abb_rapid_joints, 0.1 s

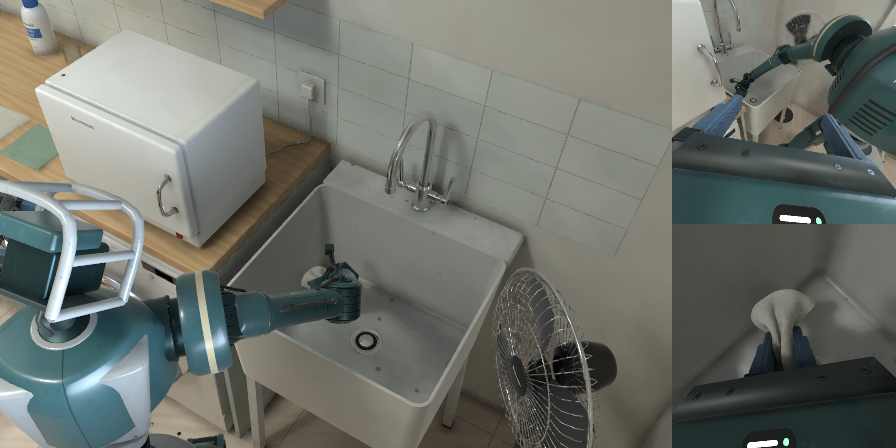R joints 31 59 -69 51 -47 22 -66, 477 -520 106, 56 15 -82, 26 -96 0, 25. L joints 46 33 -15 121 -60 86 -31, 318 69 627, -27 -91 -32, -95 30 -5, 110. Torso joints 398. Camera -669 -254 1613, 66 -18 -73, -24 -97 2
T_ROB_R: MoveAbsJ [31.3,58.9,-69.4,51.3,-47.0,22.1,-66.2], vmax, fine, tool0;
T_ROB_R: g_MoveTo 24.6;
T_ROB_L: MoveAbsJ [45.9,32.9,-15.3,121.4,-59.6,85.6,-30.7], vmax, fine, tool0;
T_ROB_L: g_MoveTo 110.0;
Set_torso [398.2];

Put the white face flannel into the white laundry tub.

T_ROB_R: MoveAbsJ [32.1,60.0,-71.0,52.8,-47.0,21.1,-64.3], vmax, fine, tool0;
T_ROB_R: g_MoveTo 15.9;
T_ROB_L: MoveAbsJ [47.0,32.8,-15.3,121.1,-59.3,85.7,-29.9], vmax, fine, tool0;
Set_torso [374.4];
